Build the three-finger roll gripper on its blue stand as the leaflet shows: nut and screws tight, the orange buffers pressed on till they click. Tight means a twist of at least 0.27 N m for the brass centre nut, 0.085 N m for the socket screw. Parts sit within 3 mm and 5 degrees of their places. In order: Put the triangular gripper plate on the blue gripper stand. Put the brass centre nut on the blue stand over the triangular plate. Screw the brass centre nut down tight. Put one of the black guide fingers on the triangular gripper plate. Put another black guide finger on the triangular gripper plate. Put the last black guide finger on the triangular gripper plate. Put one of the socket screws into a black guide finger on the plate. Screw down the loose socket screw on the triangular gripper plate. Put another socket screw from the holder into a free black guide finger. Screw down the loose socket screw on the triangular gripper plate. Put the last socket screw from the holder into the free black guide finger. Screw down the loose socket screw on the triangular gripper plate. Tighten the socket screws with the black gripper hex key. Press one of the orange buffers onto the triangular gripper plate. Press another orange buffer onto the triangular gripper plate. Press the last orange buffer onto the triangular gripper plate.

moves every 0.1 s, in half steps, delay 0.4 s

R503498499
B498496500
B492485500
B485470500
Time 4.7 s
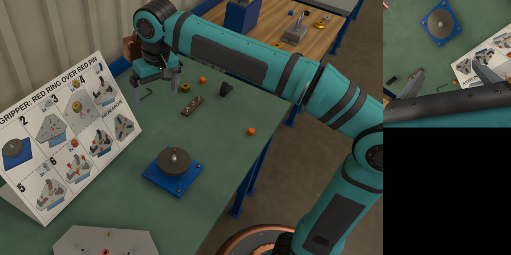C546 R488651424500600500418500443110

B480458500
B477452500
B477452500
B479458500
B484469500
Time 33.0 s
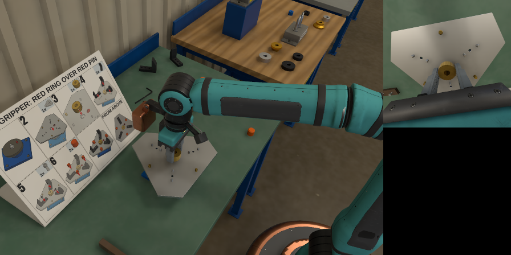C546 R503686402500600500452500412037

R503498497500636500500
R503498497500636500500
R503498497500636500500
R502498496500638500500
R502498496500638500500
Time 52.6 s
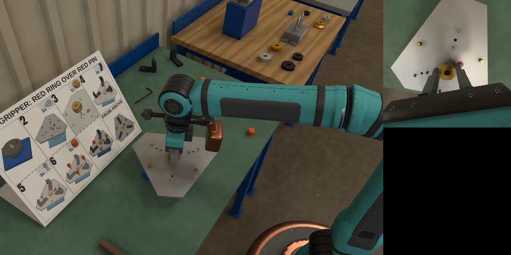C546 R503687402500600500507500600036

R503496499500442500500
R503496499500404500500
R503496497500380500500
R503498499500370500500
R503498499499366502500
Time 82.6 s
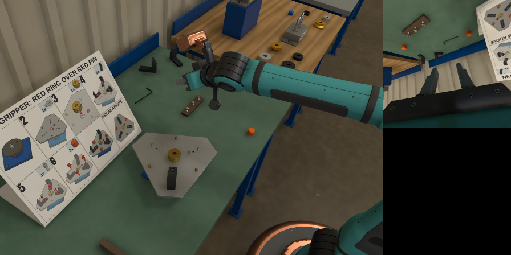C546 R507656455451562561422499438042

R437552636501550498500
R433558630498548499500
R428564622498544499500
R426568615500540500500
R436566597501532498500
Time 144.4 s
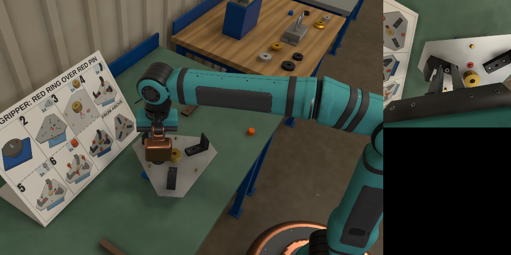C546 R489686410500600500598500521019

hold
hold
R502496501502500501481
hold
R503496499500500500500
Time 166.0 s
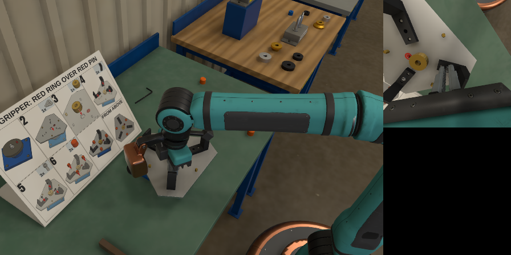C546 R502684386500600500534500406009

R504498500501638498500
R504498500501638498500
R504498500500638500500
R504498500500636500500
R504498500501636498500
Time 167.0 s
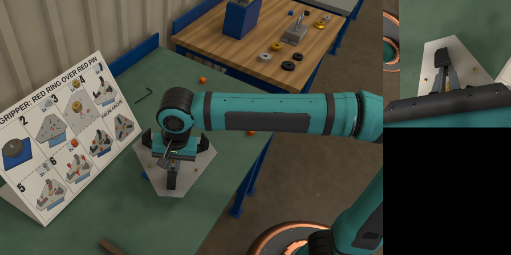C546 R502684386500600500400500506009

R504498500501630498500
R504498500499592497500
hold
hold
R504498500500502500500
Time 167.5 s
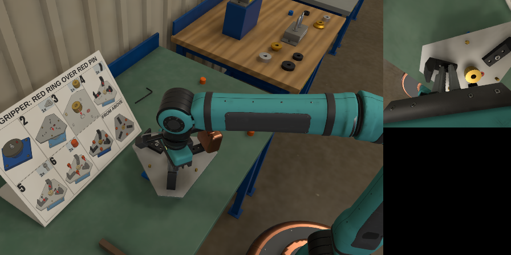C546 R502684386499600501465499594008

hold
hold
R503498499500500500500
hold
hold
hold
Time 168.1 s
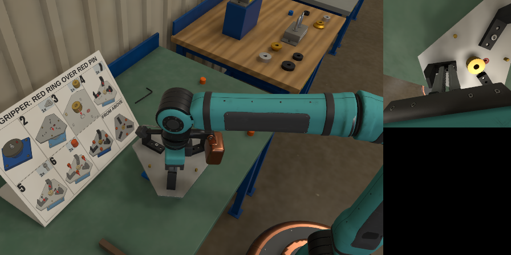C546 R502684386500600500495500600008

R503498499500500500514
R503498499500500500511
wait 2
R502496501500496500500
R504496502500464500500
R504498500500420500500
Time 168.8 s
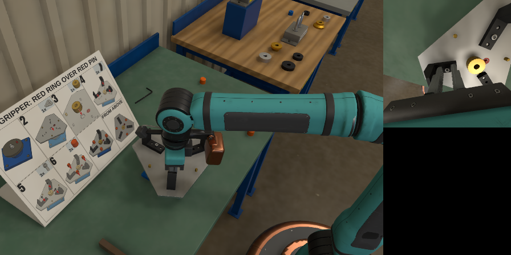C546 R502685386500600500495500600019

R504498500500386500500
R503498499500370500500
R503496499500364500500
R503496499500364500500
R503496499500364500500
R503498499500364500500
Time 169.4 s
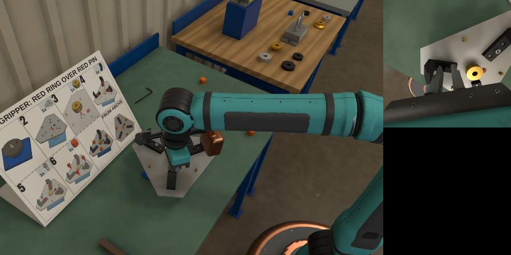C546 R502685386500600500458500591019

R503498499500362500500
R503498499499362502500
R504498502499364502500
R504498502499364502500
R502496501500364500500
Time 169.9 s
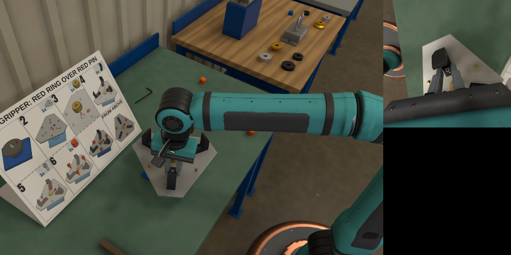C546 R502684386501600500402501521019

R503496499500362500500
R503496499500364500500
R503498499500364500500
R503498499500364500500
R502498501498362499500
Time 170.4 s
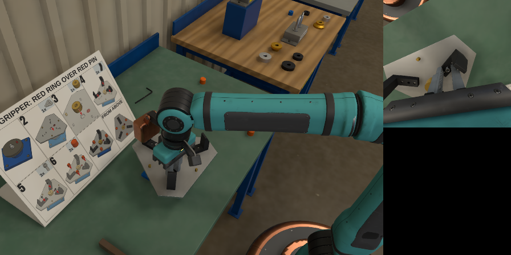C546 R502685386500600500433500426019

R502498501498362499500
R502498501498364499500
R503498499500364500500
R504496500500364500500
R503496499500364500500
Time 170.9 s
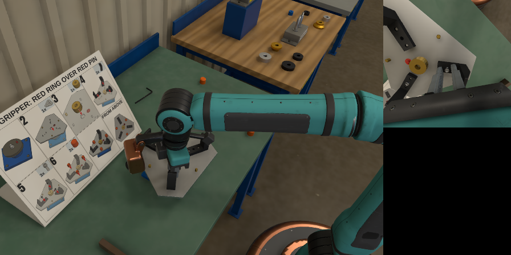C546 R502685386500600501531501405019

R503496499498364499500
R503498499498364499500
R502498501500362500500
R502498501500362500500
R503498499500364500500
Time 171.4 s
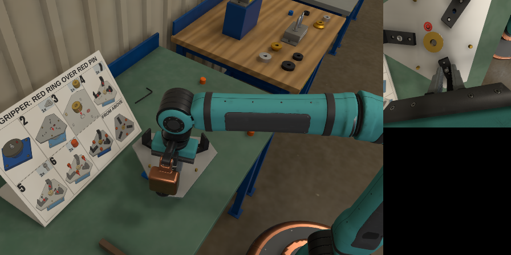C546 R503684386500600501599500489019

R503498499501398498500
R503496499501442498500
hold
R503498499500496500481
hold
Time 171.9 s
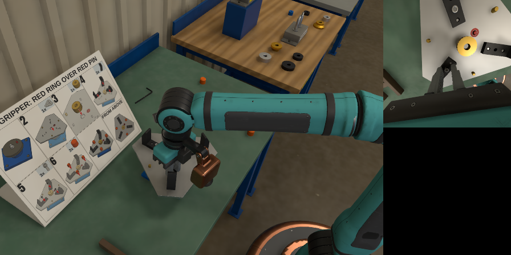C546 R502684386500600500567500574019

hold
hold
R502498501500502500500
R502498501500534500500
R502498501502578501500
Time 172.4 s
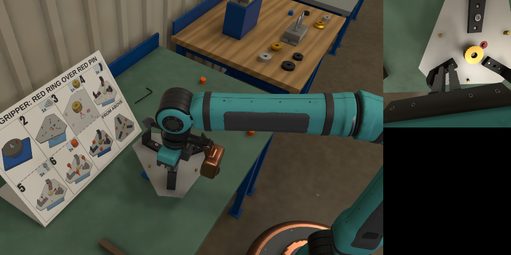C546 R502684386500600500537500593009

R503498499502616501500
R504498500502632501500
R504498502499636502500
R504498502499636502500
R504498502499636502500
R504498502502636501500
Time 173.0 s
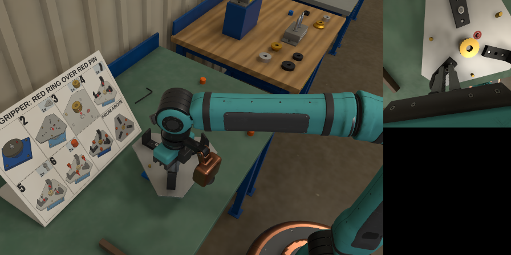C546 R502684386501600500568499573009

R504498502502636501500
R504498500502638501500
R504498500502638501500
R504498500502638501500
R504498500502636501500
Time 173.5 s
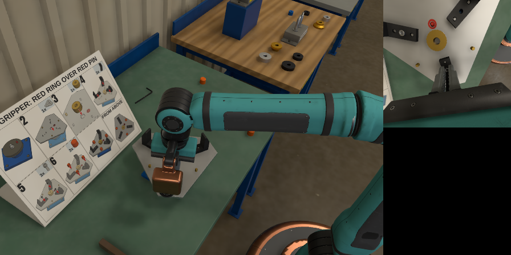C546 R502685386500600500598500478009

R504498500502636501500
R506498500502636501500
R506498500500636500500
R504498500500636500500
R504498500501636498500
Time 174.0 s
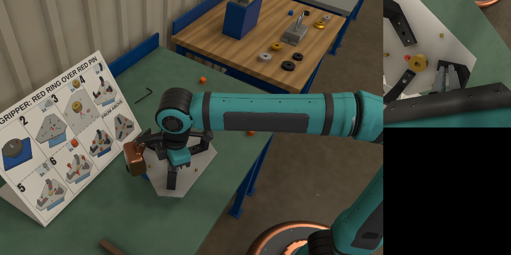C546 R502685386500600500530500404009

R504498500501638498500
R504498500501638498500
R504498500500636500500
R504498500501636498500
R504498500501636498500
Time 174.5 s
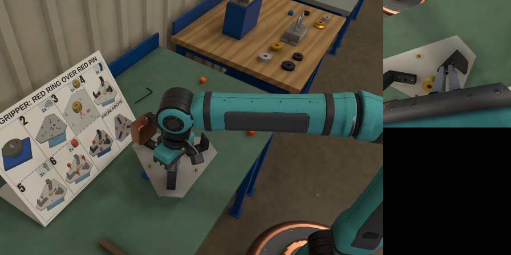C546 R502685386500600500433500426009

R504498500501636498500
R504498500500636500500
R504498500500638500500
R504498500500638500500
R503498499500636500500
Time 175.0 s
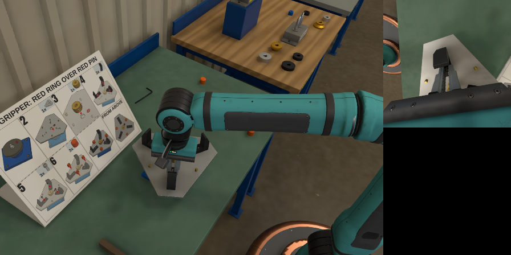C546 R502685386500600500402500521009

R503498499500602500500
R503498499498558499500
hold
hold
R503498499500500500500
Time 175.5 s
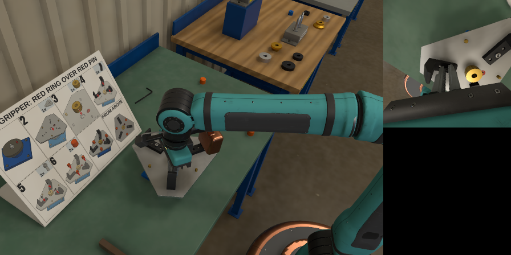C546 R502685386500600501469499595009

R503498499500500500515
R503498499500500500510
hold
hold
R504496502500498500500
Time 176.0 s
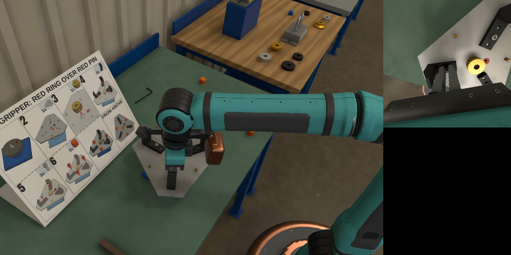C546 R502685386500600500494500600009

R504496502500466500500
R503496499500422500500
R503498499500384500500
R503498499500368500500
R503498499500364500500
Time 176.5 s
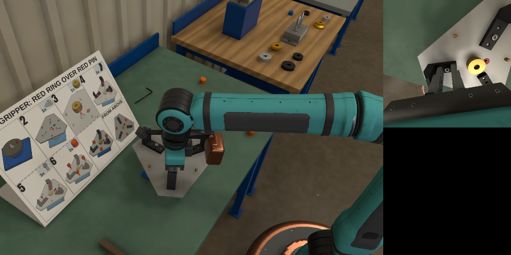C546 R502685386500600500494500600019

R503496499500364500500
R503496499500364500500
R503496499500364500500
R503498499499362502500
R503498499499362502500
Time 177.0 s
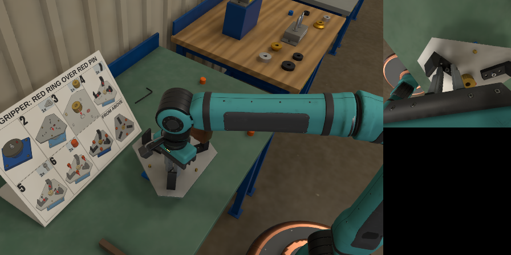C546 R502685386501600500419501558019

R504498502499364502500
R504496502500364500500
R502496501500364500500
R503498499500362500500
R503498499499364502500
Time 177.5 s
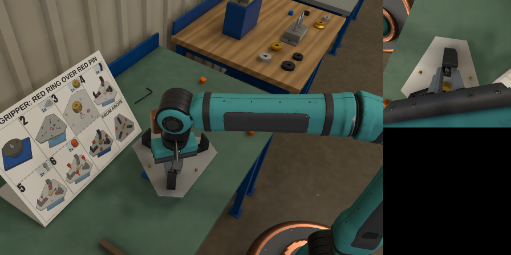C546 R502685386500600500409500459019

R504498500499364502500
R503496499500364500500
R503498499500362500500
R502498501498362499500
R502498501498364499500
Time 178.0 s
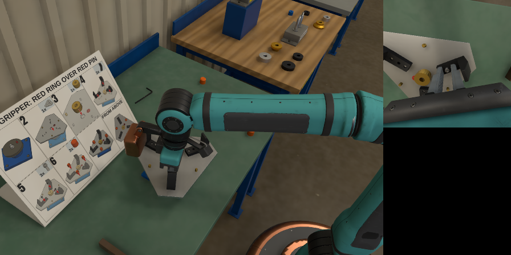C546 R502685386500600500490500401019

R502496501500364500500
R503496499500364500500
R503496499500364500500
R503498499500364500500
R502498501500364500500
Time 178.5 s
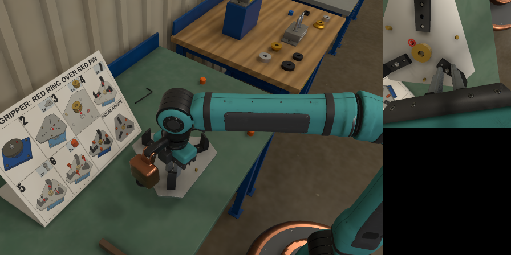C546 R502685386500600500581500441019

R503498499501362498500
R503498499501362498500
R503498499501364498500
R502498501500398500500
R502496501500442500500
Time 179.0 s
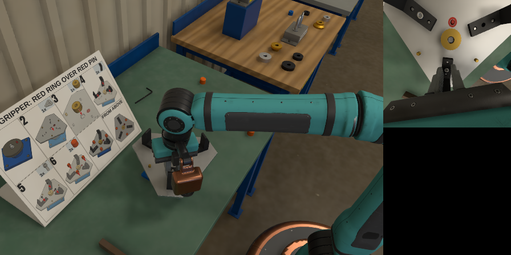C546 R502685386499600500592500540019

hold
R503496499500496500481
hold
hold
hold
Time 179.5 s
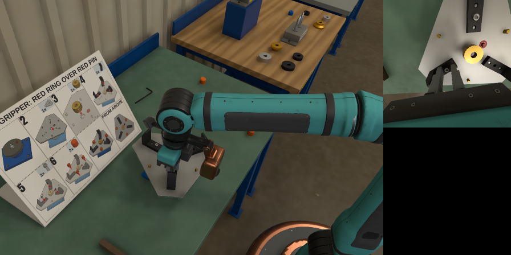C546 R502685386500600500538500593019

R504498500500502500500
R504498500500534500500
R504498500500578500500
R504500500500616500500
R504498500500632500500
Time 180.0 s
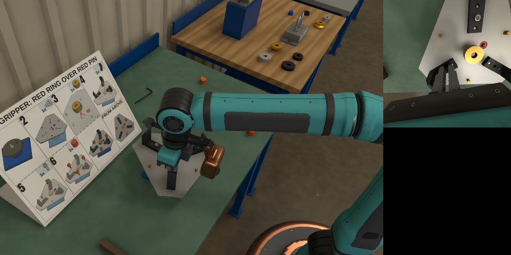C546 R502684386500600500537500593008

R504500500500636500500
R504500500500638500500
R504500500500638500500
R504500500500638500500
R504500500500638500500
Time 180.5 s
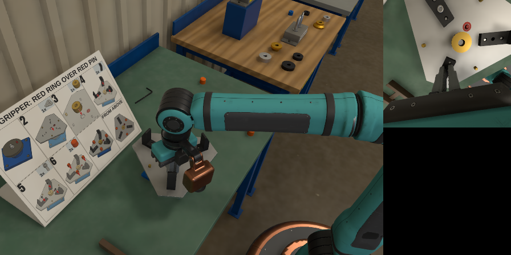C546 R502685386500600500582500558008

R504500500500638500500
R504500500500638500500
R504500500500638500500
R504500500502638501500
R504500500502638501500
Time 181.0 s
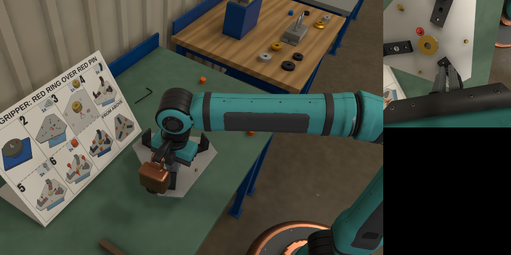C546 R502685386500600500586500449008

R504500500502638501500
R504500500500638500500
R504500500500638500500
R504500500500638500500
R504500500501638498500
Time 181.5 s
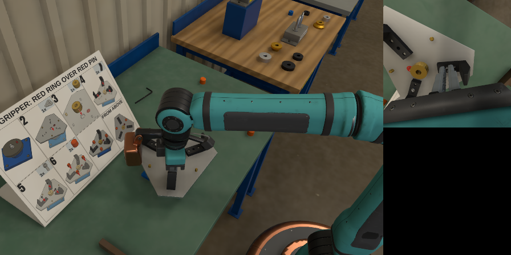C546 R502685386500600500500500400008

R504500500501638498500
R504500500501638498500
R504500500501638498500
R504500500501638498500
R504500500500638500500
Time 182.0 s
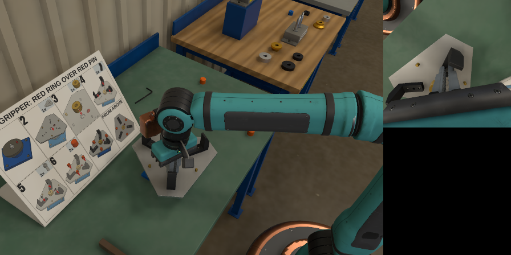C546 R502685386500600500413500450008

R504500500500638500500
R504500500500638500500
R504500500501638498500
R504500500501638498500
R504500500498606499500
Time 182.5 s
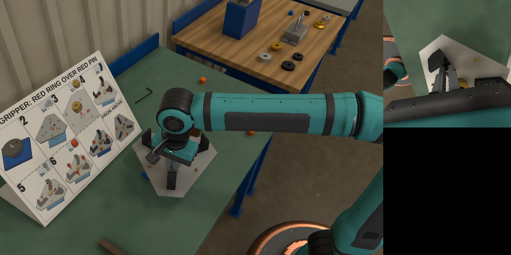C546 R502685386499600500413499550008

R504500500498560499500
hold
hold
hold
R503498499500500500500
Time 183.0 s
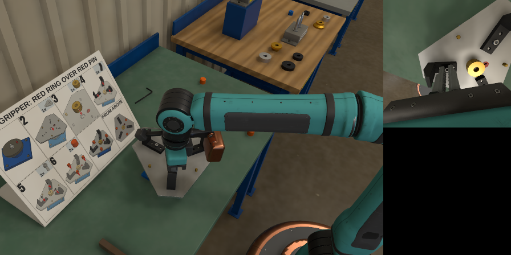C546 R502685386500600500489500599008

hold
hold
hold
hold
R503498499500500500514
R503498499500500500511
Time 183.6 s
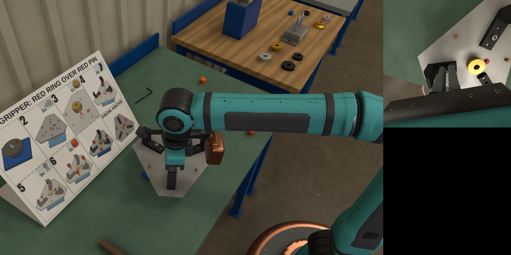C546 R502685386500600500494500600008

hold
hold
R504496502500476500500
R504498502500432500500
R504498500500392500500
R503498499500370500500
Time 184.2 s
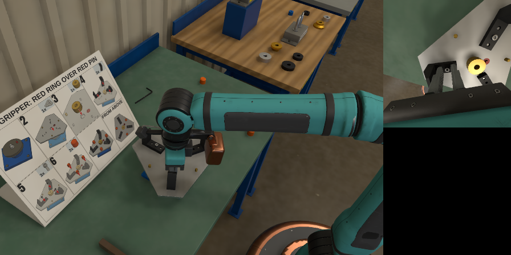C546 R502685386500600500494500600019

R503498499500364500500
R503498499500362500500
R503498499502362501500
R503496499502364501500
R503496499500364500500
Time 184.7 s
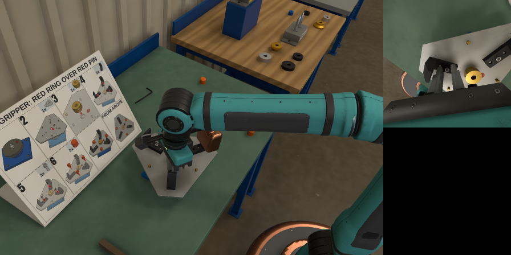C546 R502685386500600500453500588019

R503496499500364500500
R502498501500362500500
R504498502499364502500
R504498500499364502500
R504498500498364499500
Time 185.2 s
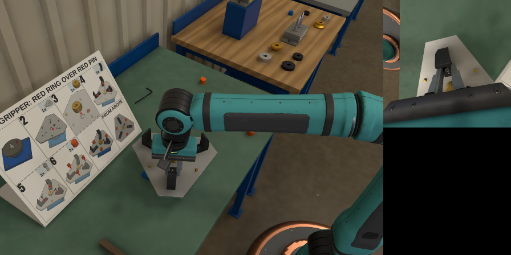C546 R502685386501600500400501493019

R503496499500362500500
R500498500500362500500
R502496501500364500500
R503498499498364499500
R503498499498364499500
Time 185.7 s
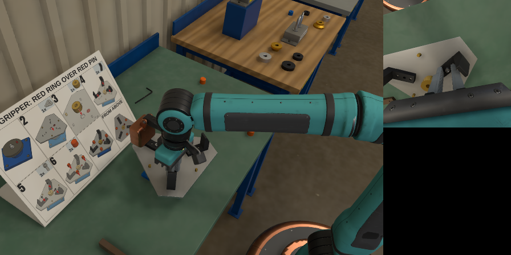C546 R503685386500600500456501410019

R503498499498364499500
R502496501500364500500
R502496501500364500500
R503496499500362500500
R503498499498362499500
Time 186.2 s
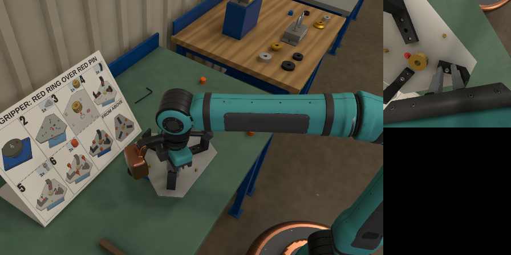C546 R502685386500600500555500417019

R503498499498364499500
R502498501500364500500
R502498501500364500500
R503498499500362500500
R503498499501388498500
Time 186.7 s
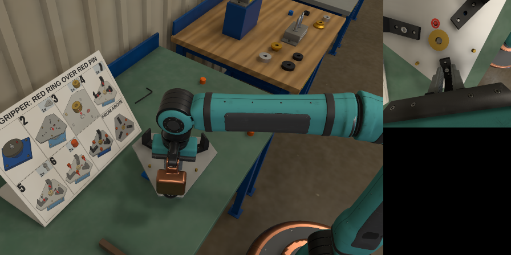C546 R502685386500600500600500506019

R503496499501432498500
hold
hold
R504498500500500500481
hold
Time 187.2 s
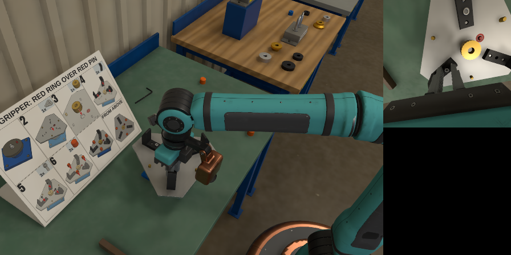C546 R502685386500600500548500588019

hold
hold
R502498501500526500500
R502498501502570501500
R502498501502610501500
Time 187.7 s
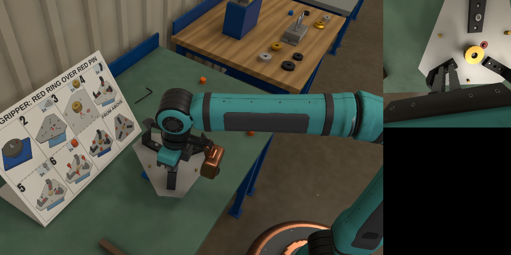C546 R502685386501600500537500593010

R502498501501630503500
R504498502499636502500
R504498502499638502500
R504498502500638500500
R504498502502638501500
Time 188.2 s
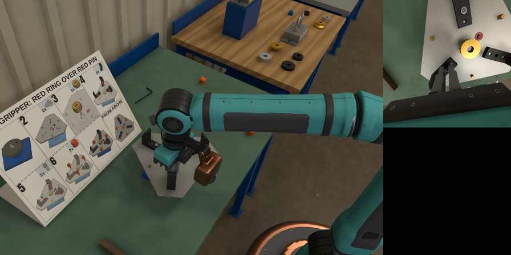C546 R502685386501600500565499576009

R504498502502638501500
R504498502502638501500
R504498502502638501500
R504498502502638501500
R506498500502638501500
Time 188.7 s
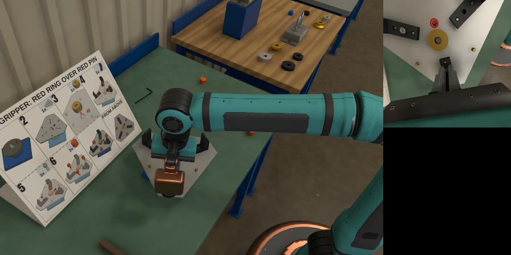C546 R502685386500600500600500493009

R506498500502638501500
R506498500502638501500
R506498500501638498500
R506498500501638498500
R506498500501638498500
